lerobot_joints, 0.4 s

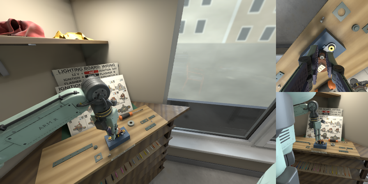R joints -57 101 56 130 -116 -100 142, 549 -78 114, 11 -10 -99, 67 74 0, 14. Torso joints 586. Base. Camera 236 -44 484, 77 -43 -47, -48 -87 0
{"j1.pos": -57.0, "j2.pos": 101.5, "j3.pos": 56.2, "j4.pos": 130.0, "j5.pos": -116.1, "j6.pos": -100.2, "j7.pos": 142.1, "grip.pos": 12, "t1.pos": 585.5, "forward.pos": 0.0, "left.pos": 0.0, "turn_left.pos": 0.0}

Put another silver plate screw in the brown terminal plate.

{"j1.pos": -56.9, "j2.pos": 101.8, "j3.pos": 55.7, "j4.pos": 129.5, "j5.pos": -116.5, "j6.pos": -100.5, "j7.pos": 142.2, "grip.pos": 12, "t1.pos": 585.6, "forward.pos": -0.1, "left.pos": 0.1, "turn_left.pos": 0.0}
